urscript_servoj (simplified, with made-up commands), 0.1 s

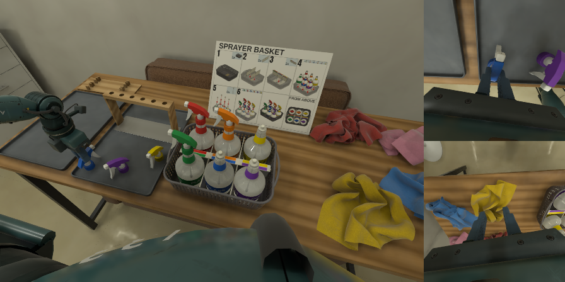R joints 87 89 -80 135 -90 88 -145, 331 -330 1055, 16 3 -99, -19 98 0, 34. L joints 93 80 -124 86 -87 60 -5, 380 526 860, -1 0 -100, -18 -98 0, 14. Torso joints 452. Base. Head 15 48. Camera 106 20 1378, 65 17 -74, 26 -97 0
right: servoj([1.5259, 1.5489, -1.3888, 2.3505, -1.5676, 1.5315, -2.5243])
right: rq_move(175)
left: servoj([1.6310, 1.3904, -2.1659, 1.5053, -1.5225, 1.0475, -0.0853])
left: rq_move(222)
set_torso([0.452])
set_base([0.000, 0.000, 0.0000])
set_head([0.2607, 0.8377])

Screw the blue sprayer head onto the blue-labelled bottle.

right: servoj([1.5259, 1.5503, -1.3887, 2.3510, -1.5674, 1.5311, -2.5248])
left: servoj([1.6888, 1.4368, -2.1265, 1.5584, -1.5504, 1.1428, -0.0538])
left: rq_move(254)
